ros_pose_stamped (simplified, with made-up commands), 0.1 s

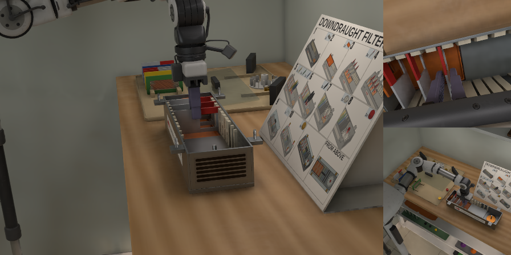R 657 -309 870, 1 0 -100, 0 -100 0, 13. Base. Camera 483 -1541 1232, 12 94 -30, 99 -15 -6
pose: {position: {x: 0.6565, y: -0.3091, z: 0.8704}, orientation: {x: 1.000, y: 0.001, z: 0.006, w: 0.002}}
gripper: {position: 0.0132}
base: {forward: 0.0000, left: 0.0000, turn_left: 0.000}

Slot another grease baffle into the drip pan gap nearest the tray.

pose: {position: {x: 0.6565, y: -0.3091, z: 0.8753}, orientation: {x: 1.000, y: 0.001, z: 0.007, w: 0.003}}
